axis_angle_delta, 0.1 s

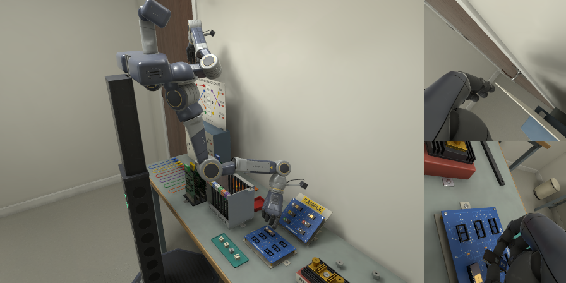R 342 -457 82, -6 11 -99, -68 -73 -4, 4, tips 18 33 106, 19 60 107, 6 45 62, -10 43 56, -22 42 51. L 391 382 645, 0 0 -100, -25 -97 0, 96, tips 15 12 123, 21 -106 124, 4 -106 125, -13 -107 122, -28 -104 102. Base. Camera -238 -1166 846, 38 84 -39, 90 -43 -5

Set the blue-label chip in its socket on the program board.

right position: -1.5 -1.6 -0.6; rotation: -0.04 0.03 -1.00 9.5; gripper: 0.0; thumb: 0.0 0.6 -0.3; index: 0.1 -0.8 -0.5; middle: 0.0 -0.1 0.0; ring: 0.0 -0.1 0.0; little: 0.0 0.0 0.0
left position: 0.0 0.0 0.0
base: 0.0 0.0 0.0
